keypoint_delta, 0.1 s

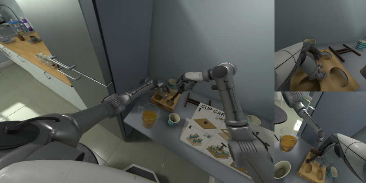R 280 490 448, -13 99 6, -84 -15 52, 9, tips 16 38 134, 25 62 135, 7 63 135, -11 46 60. L 252 694 573, 57 74 -36, -59 7 -81, 55, tips 13 -15 135, 26 -87 135, 7 -86 135, -11 -44 71. Base. Head 17 49. Camera 768, 0 75 66, 100 0 0

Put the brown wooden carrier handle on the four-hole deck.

R481508557507500500521505491t498511497i499494498m499495497r500500500 L499506498498500498503499505t499503500i500500500m500498500r500500500 B500500500 E500500
